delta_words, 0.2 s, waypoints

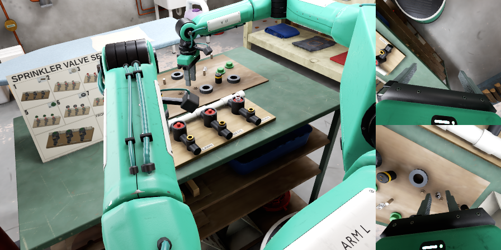R -35 548 1019, 0 100 0, -44 0 -90, 37. L -105 389 401, 0 100 0, -37 0 -93, 110. Base. Camera 629, -5 61 79, 100 8 0

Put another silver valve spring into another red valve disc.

R left 17 down 7 away 15 ccw 3 L right 0
